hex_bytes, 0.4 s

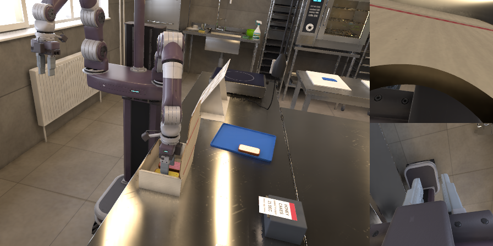R -524 375 1085, -4 99 -12, -97 0 26, 34. L -7 634 850, 0 100 0, -22 1 -97, 76. Base. Camera 691, 4 46 89, 100 -9 0

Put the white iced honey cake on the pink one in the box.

7FC8037FE800800800A4A7AD44553480780A820305800800800
